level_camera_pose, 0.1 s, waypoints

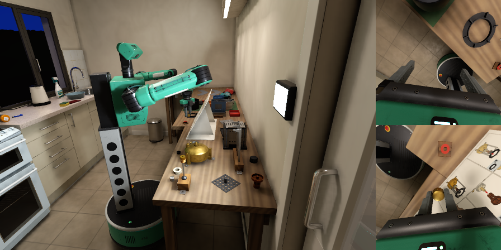R -20 457 1413, 1 100 1, 78 -1 62, 27. L -149 388 1797, 0 100 0, 40 0 -92, 110. Base. Camera 566, -2 36 93, 100 5 0
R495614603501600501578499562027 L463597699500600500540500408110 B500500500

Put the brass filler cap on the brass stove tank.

R500604576500600500556499583000
